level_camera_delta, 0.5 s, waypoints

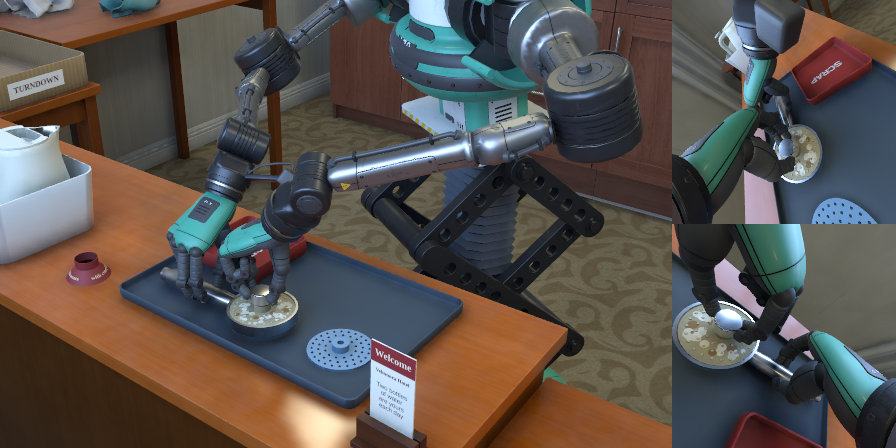R -192 655 1034, -2 100 -1, -59 -2 -81, 19, tips 17 31 123, 25 65 124, 11 65 124, -10 42 56, -22 42 51. L -108 619 968, 1 100 -1, 83 -1 -56, 24, tips 14 -27 124, 24 -67 125, 6 -65 125, -10 -42 57, -22 -41 52. Base. Camera 680, 0 47 88, 100 1 0

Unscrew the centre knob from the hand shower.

R499512502501500500485t505544476i496478492m494477489r500500500l500500500 L500501499500441501485t503487496i498509498m500506498r500499499l500500499 B500500500
